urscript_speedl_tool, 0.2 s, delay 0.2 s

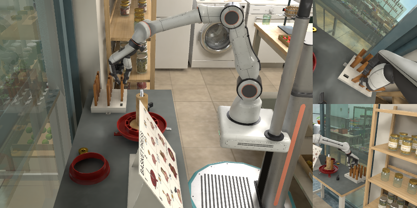R -162 728 1523, 6 100 0, -100 6 -4, 0, tips 21 52 177, 23 80 178, 9 61 101, -14 57 90, -30 56 81. Base. Camera 870, 1 49 87, 100 -2 0

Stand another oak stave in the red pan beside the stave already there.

speedl(in_tool([0.000, -0.009, -0.116, -0.02, 0.00, 0.15]), a=5)
rq_move(255)
set_thumb([0.000, 0.000, 0.000])
set_index([0.000, 0.000, 0.000])
set_middle([0.000, 0.002, -0.013])
set_ring([0.001, 0.003, -0.013])
set_little([-0.004, 0.005, -0.014])
set_base([0.000, 0.000, 0.00])
